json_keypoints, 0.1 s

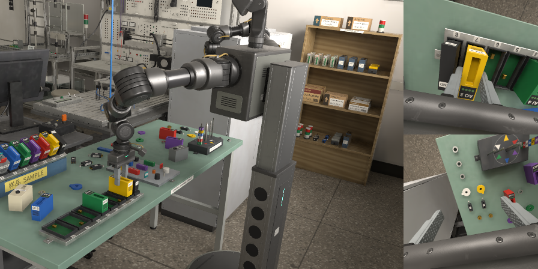R 495 -375 313, 0 0 -100, -13 99 0, 110. L 290 513 78, 0 0 -100, -12 99 0, 32. Base. Camera -720 1555 761, 51 -80 -31, -82 -56 9
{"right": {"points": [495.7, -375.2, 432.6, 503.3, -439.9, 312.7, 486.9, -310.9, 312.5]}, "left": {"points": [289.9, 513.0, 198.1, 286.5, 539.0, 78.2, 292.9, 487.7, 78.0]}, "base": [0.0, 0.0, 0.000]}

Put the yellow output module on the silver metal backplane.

{"right": {"points": [496.2, -375.5, 432.3, 503.8, -440.2, 312.4, 487.4, -311.2, 312.2]}, "left": {"points": [289.9, 513.1, 187.5, 287.2, 534.4, 67.6, 292.4, 492.4, 67.4]}}
